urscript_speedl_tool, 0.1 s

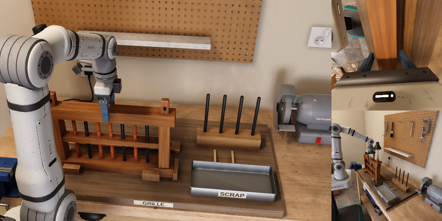R -176 720 1005, 0 100 0, 10 0 100, 70. Camera 1001, 1 58 81, 100 -1 0

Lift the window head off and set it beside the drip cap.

speedl(in_tool([0.000, 0.000, 0.038, 0.00, 0.00, 0.00]), a=5)
rq_move(93)
